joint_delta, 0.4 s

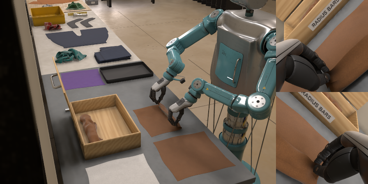R joints 51 29 -73 105 16 -82 73, 483 -98 893, 2 0 -100, 100 -4 2, 0, tips 16 43 122, 22 55 124, 4 54 123. L joints 49 33 -70 108 18 -77 66, 482 118 892, 1 0 -100, -100 5 -1, 0, tips 15 -43 122, 20 -56 124, 4 -54 123. Torso joints 372. Base. Camera 1075 1196 1736, -30 -82 -48, -94 34 0

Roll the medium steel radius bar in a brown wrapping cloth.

R500498500493499505499500t500503499i499496499m500502501 L499498500492499506498500t501497499i500505499m500499501 B500500500
